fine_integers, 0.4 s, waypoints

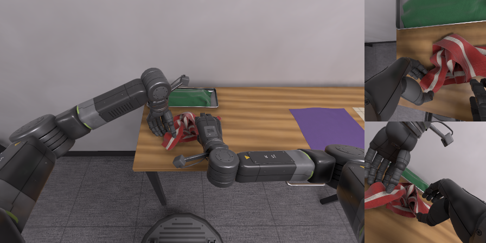R 425 -63 888, 50 5 -86, 86 8 50, 40, tips 14 19 125, 21 74 126, 4 74 126, -12 75 122, -28 77 109. L 428 44 868, -46 -35 -82, -66 -49 57, 43, tips 15 -20 124, 21 -83 125, 4 -71 125, -13 -82 121, -28 -73 109. Base. Head 0 50. Camera 88 0 1378, 61 0 -79, 0 -100 0
42500,-6291,88845,18463,20203,5481,3992,1445,1923,12479,2081,7386,12573,385,7444,12577,-1216,7465,12153,-2796,7698,10926,42844,4424,86811,22995,-11508,-3585,4253,1513,-1957,12388,2125,-8321,12518,385,-7098,12510,-1257,-8151,12133,-2767,-7311,10928,0,0,0,2,8720

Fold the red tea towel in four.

42482,-6265,88858,18565,20302,5353,4019,1453,1891,12483,2084,7387,12477,383,7422,12520,-1218,7446,12150,-2791,7682,10927,43135,4665,86547,22999,-11552,-3522,3116,1512,-2357,12390,2123,-7469,12519,386,-6290,12514,-1256,-7342,12136,-2774,-6500,10930,-59,-47,-1,10,8717
